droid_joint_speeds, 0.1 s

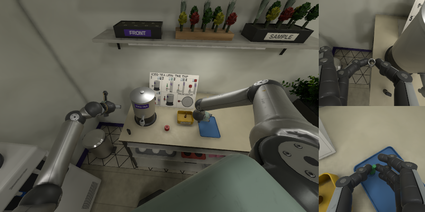R joints 76 61 -123 89 -51 -52 -92, 489 -596 66, 27 -66 -70, -86 -49 13, 3, tips 0 -8 145, 23 21 147, 0 13 147, -23 21 147. L joints 37 13 -30 83 -42 -51 140, 731 22 219, 64 -35 -68, -48 -88 0, 10, tips 0 15 144, 23 -87 141, 0 -13 146, -23 -87 141. Torso joints 856. Base. Head -25 47. Camera 129 -35 783, 62 -28 -73, -42 -91 0

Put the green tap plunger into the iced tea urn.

[0.21, 0.15, 0.14, 0.33, -0.42, -0.04, 0.07, 1.00, 0.000, 0.000, 0.000, 0.000, 0.000, 0.000, 0.000, 0.000, 0.000, 0.000, 0.000, 0.000, 0.00, 0.00, 0.00, 0.00, 0.00, 0.00, 0.00, 1.00, 0.000, 0.000, 0.000, 0.000, 0.000, 0.000, 0.000, 0.000, 0.000, 0.000, 0.000, 0.000, 0.000, 0.000, 0.000, 0.00, 0.00, 0.00]
